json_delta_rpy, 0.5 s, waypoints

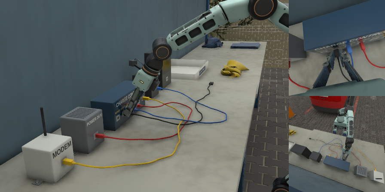R 739 251 924, 49 0 -87, 1 -100 1, 20. Base. Camera 237 1278 1345, 37 -88 -31, -92 -38 -4

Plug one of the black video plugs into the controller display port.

{"arm": {"position": {"x": 2.6, "y": -0.6, "z": 0.7}, "rotation": {"roll": 0.4, "pitch": -0.9, "yaw": 0.2}, "grip": 0.00}, "base": {"forward": 0.7, "left": 0.1, "turn_left": -0.1}}
